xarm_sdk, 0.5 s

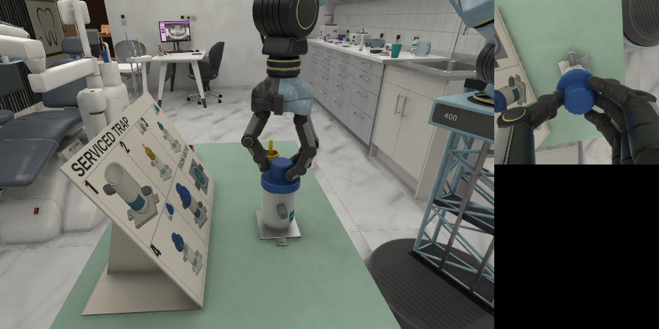R 747 -36 977, 0 0 -100, -80 60 0, 44, tips 0 -31 176, 30 25 177, 0 36 179, -30 25 177. Camera 1037 428 1245, -38 -81 -45, -90 43 -1
arm.set_servo_cartesian([747.3, -35.8, 977.3, 179.8, 0.1, -127.2])
arm.set_gripper_position(243)
arm.move_thumb(0.0, -31.0, 175.7)
arm.move_index(30.3, 25.2, 176.9)
arm.move_middle(0.0, 35.9, 178.7)
arm.move_ring(-30.3, 24.9, 177.0)

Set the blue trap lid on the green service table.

arm.set_servo_cartesian([776.7, -3.6, 1031.0, 179.8, 0.1, -127.2])
arm.set_gripper_position(159)
arm.move_thumb(0.0, -23.4, 173.9)
arm.move_index(30.3, 25.4, 176.9)
arm.move_middle(0.0, 23.1, 175.8)
arm.move_ring(-30.3, 24.1, 177.0)
